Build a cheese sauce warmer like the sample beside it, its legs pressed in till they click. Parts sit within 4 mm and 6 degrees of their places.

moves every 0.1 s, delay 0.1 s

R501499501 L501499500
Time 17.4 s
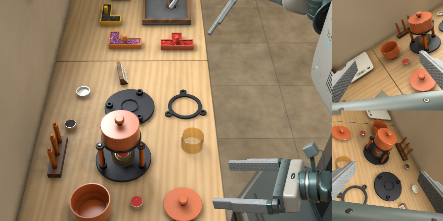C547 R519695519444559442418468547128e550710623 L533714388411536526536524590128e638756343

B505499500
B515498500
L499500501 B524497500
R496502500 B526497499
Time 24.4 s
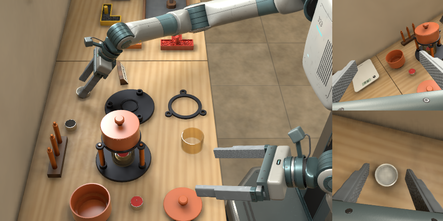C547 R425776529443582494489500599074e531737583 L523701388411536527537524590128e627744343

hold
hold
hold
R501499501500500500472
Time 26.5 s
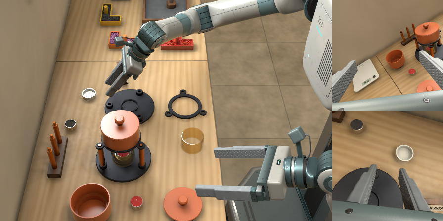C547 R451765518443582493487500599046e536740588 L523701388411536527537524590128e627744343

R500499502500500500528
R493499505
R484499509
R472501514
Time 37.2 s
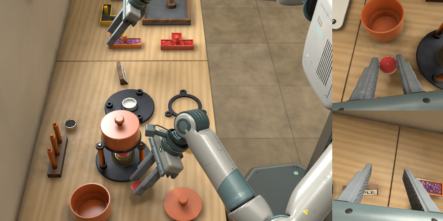C547 R449749569442582497495500600064e550726621 L481756419444582486476500597037e566728364

L533476554500511500500e477467506
L536490559500511499500e476472511
L535500562500512499500e476480516
L532507564501512499500e474485524
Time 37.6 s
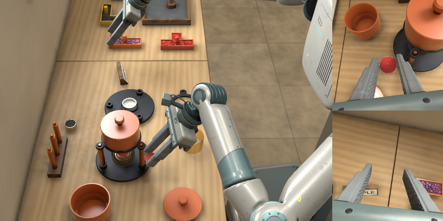C547 R449749570442582497495500600064e550726621 L492748437442581493488501599037e557718367

L526510566501512499500e472489531
L518511567501511499500e471496539
L508512568500511499500e472503545
L497512568500512500500e475507549
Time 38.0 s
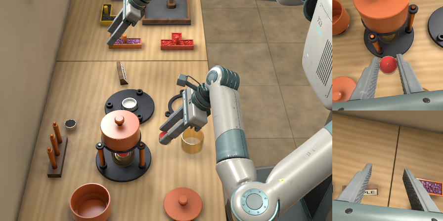C547 R449749570442582497495500600064e550726621 L500752460443582501502500600037e548716379

L485512566500512500500e478507548
L474511563501512500500e481505546
L465510559501512500500e483502543
L459510554501512500500e485499540
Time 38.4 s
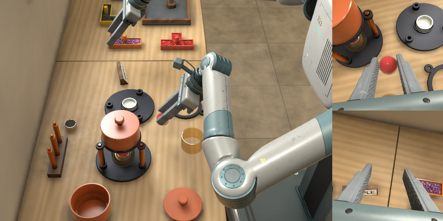C547 R449749570442582497495500600064e550725621 L494756482444582508515501599037e540717396

L455510551501511501500
L453511550501511501500
L455513547501509501500
L459515542501507501500
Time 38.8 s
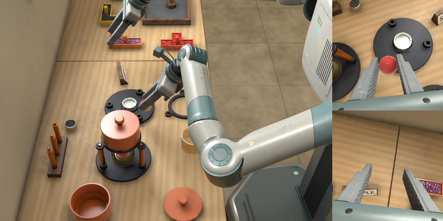C547 R449750570442582497495500600064e550725621 L479761501446582516528501596037e536717410

L468517532501505501500
L479518520
L489514509
L496508503
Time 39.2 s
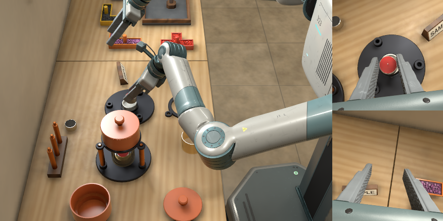C547 R449750570442582497495500600064e550725621 L468767512447582519533500594037e535718420

hold
hold
hold
L501503499
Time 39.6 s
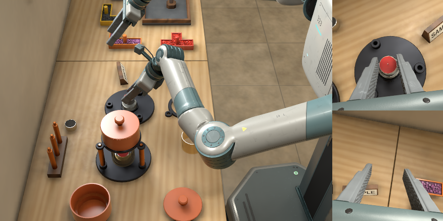C547 R449749570442582497495500600064e550725621 L468768512446582519534500594037e535719420

L501507498
L501509498
L501508499
L501507499
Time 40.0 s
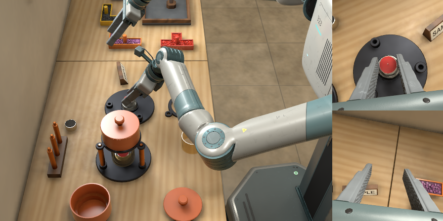C547 R449749570442582497495500600064e550725621 L468771512446582519534500594037e536720420

L502506499
L502504499
hold
hold
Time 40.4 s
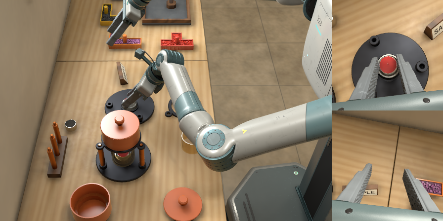C547 R449749570442582497495500600064e550725621 L468773512446582519534500594037e536722420

L501500499500500500515
hold
hold
L501499500
L502497500
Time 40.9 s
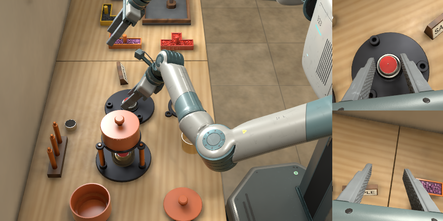C547 R449750570442582497495500600064e550725621 L468773512446582519534500594052e536722420

L505488498
L510478494
L522473484500502500500
L535473475500504499500
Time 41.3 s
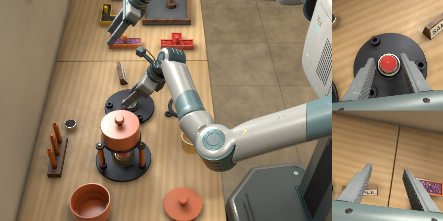C547 R449750570442582497495500600064e550725621 L471768511446582520534500594052e536720417

L546478466499507499500
L552483461499509498500e511493447
L556488458499511497500e515493444
L557490456499512497540e518492443
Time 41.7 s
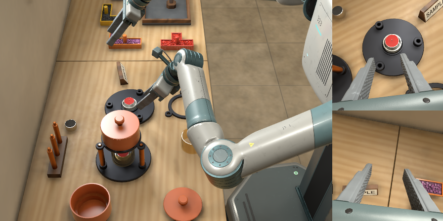C547 R449749569442582497495500600064e550725621 L487762498449583524543500590052e539718400

L557493456498512497540
L557494456498512497525
L557496456498512497500
L557498457499511497500
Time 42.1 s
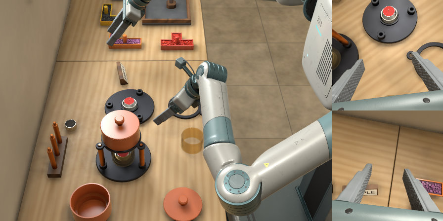C547 R449749570442582497495500600064e550726621 L505759483455584529555501584098e547716381

L553502460499510497500
L547505464499508498500
L535509473499506498500
L522512483e517502481
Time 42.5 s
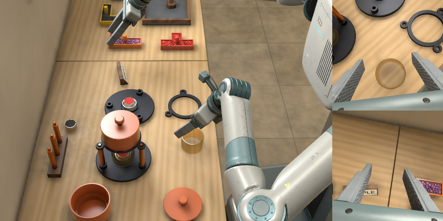C547 R449749569442582497495500600064e550726621 L521761471459585533563500578098e557716366

L512510492
hold
hold
hold
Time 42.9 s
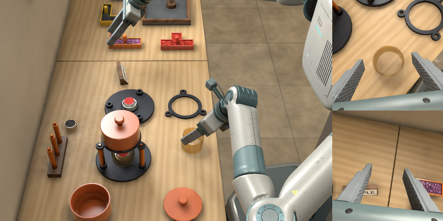C547 R449750570442582497495500600064e550726621 L524763469461586533564500577098e560717363

hold
L499509501
L496519504
L495528505
L494528505
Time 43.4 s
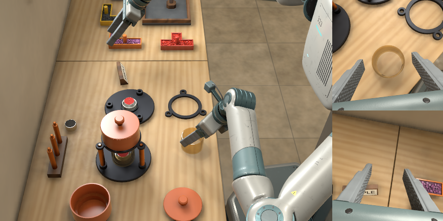C547 R449749570442582497495500600064e550726621 L522769470461586533564500577098e560720365

L496523504
L498515502
L499508501
hold
